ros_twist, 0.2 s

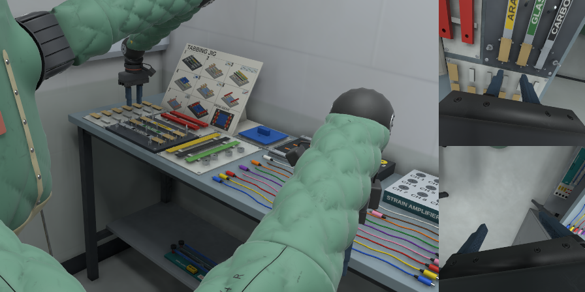R 722 -7 1072, 0 0 -100, 0 100 0, 110. L 9 1021 907, 0 0 -100, -54 -84 0, 36. Base. Camera 636 -672 1500, -15 91 -39, 98 19 5

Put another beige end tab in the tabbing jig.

right_twist: {linear: {x: -0.005, y: 0.003, z: 0.004}, angular: {x: 0.00, y: 0.00, z: 0.00}}
right_gripper: {position: 0.110}
left_twist: {linear: {x: -0.231, y: -0.008, z: 0.009}, angular: {x: 0.00, y: 0.00, z: 0.00}}
left_gripper: {position: 0.036}
cmd_vel: {linear: {x: 0.000, y: 0.000}, angular: {z: 0.00}}
